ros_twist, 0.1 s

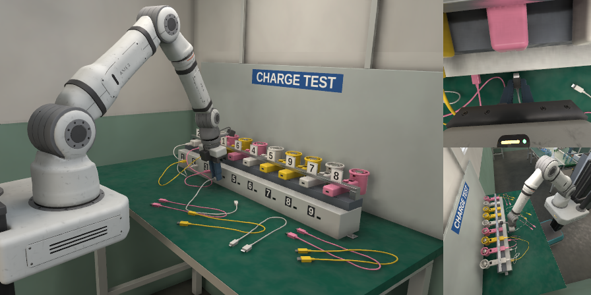R 647 70 49, 20 -3 -98, -18 -98 -1, 15. Base. Camera -308 -822 472, 72 66 -23, 68 -73 2

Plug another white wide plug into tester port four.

twist: {linear: {x: 0.000, y: 0.000, z: 0.000}, angular: {x: 0.00, y: 0.00, z: 0.00}}
gripper: {position: 0.000}
cmd_vel: {linear: {x: 0.000, y: 0.000}, angular: {z: 0.00}}
